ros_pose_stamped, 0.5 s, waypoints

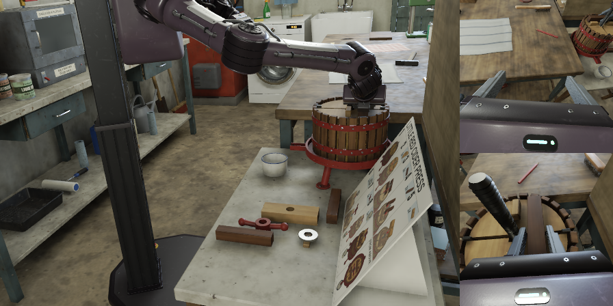R 637 -255 231, 41 71 -57, 87 -50 0, 35. L 483 371 378, 63 -53 -57, -64 -77 0, 110. Base. Camera 26 -1342 624, 16 90 -40, 98 -21 -7
right_pose: {position: {x: 0.6368, y: -0.2550, z: 0.2313}, orientation: {x: -0.767, y: -0.443, z: -0.402, w: 0.232}}
right_gripper: {position: 0.0354}
left_pose: {position: {x: 0.4825, y: 0.3709, z: 0.3781}, orientation: {x: 0.833, y: -0.304, z: 0.433, w: 0.158}}
left_gripper: {position: 0.1100}
base: {forward: 0.0000, left: 0.0000, turn_left: 0.000}

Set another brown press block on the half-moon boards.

right_pose: {position: {x: 0.6136, y: -0.2865, z: 0.2735}, orientation: {x: -0.768, y: -0.443, z: -0.400, w: 0.232}}
left_pose: {position: {x: 0.4825, y: 0.3708, z: 0.3782}, orientation: {x: 0.833, y: -0.304, z: 0.434, w: 0.157}}
base: {forward: 0.0000, left: -0.0001, turn_left: 0.000}
